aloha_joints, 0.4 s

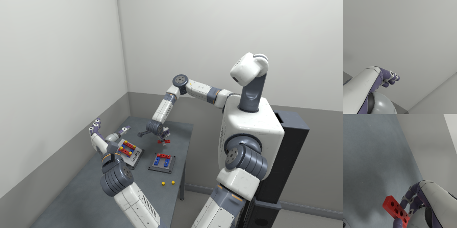R joints 99 26 -124 102 88 -101 141, 452 -216 60, -35 -10 -93, 27 -96 0, 9, tips 18 30 106, 18 63 108, 7 44 66, -10 41 58, -21 41 53. L joints 29 39 1 114 97 -44 58, 542 187 426, 3 -99 13, -99 -5 -14, 96, tips 15 12 123, 21 -106 124, 4 -106 125, -13 -107 122, -28 -104 102. Torso joints 771. Camera 204 693 784, 19 -86 -48, -97 -22 0
[0.498, 0.673, 0.023, 1.987, 1.697, -0.771, 1.005, 1.00, 0.015, 0.012, 0.123, 0.021, -0.106, 0.124, 0.004, -0.106, 0.125, -0.013, -0.107, 0.122, -0.028, -0.104, 0.102, 1.728, 0.450, -2.160, 1.784, 1.535, -1.765, 2.463, 0.09, 0.018, 0.030, 0.106, 0.018, 0.063, 0.108, 0.007, 0.044, 0.066, -0.010, 0.041, 0.058, -0.021, 0.041, 0.053, 0.771]

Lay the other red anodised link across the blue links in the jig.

[0.496, 0.673, 0.025, 1.987, 1.699, -0.772, 1.003, 1.00, 0.015, 0.012, 0.123, 0.021, -0.106, 0.124, 0.004, -0.106, 0.125, -0.013, -0.107, 0.122, -0.028, -0.104, 0.102, 1.685, 0.215, -2.095, 1.629, 1.759, -1.797, 2.673, 0.00, 0.018, 0.032, 0.105, 0.019, 0.057, 0.105, 0.007, 0.044, 0.064, -0.010, 0.042, 0.057, -0.021, 0.041, 0.052, 0.772]
